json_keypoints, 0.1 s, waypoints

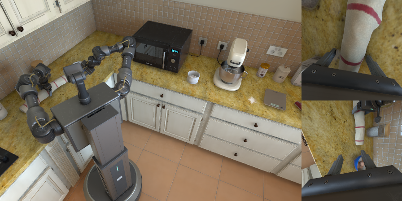R 542 -194 398, 60 37 -70, 60 37 71, 55. L 705 93 245, 27 11 -96, -89 -35 -29, 93. Base. Camera -767 249 1398, 50 -48 -72, -67 -74 2
{"right": {"points": [469.4, -238.4, 482.8, 519.4, -207.7, 371.6, 564.4, -180.0, 424.8]}, "left": {"points": [672.4, 80.2, 359.7, 654.7, 73.3, 228.5, 754.8, 113.0, 261.2]}, "base": [0.0, 0.0, 0.000]}

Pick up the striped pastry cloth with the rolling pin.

{"right": {"points": [467.9, -240.5, 483.6, 517.6, -209.6, 372.3, 562.5, -181.6, 425.4]}, "left": {"points": [672.8, 81.1, 357.9, 655.3, 74.1, 226.7, 755.4, 113.8, 259.5]}, "base": [-0.1, 0.0, 0.000]}
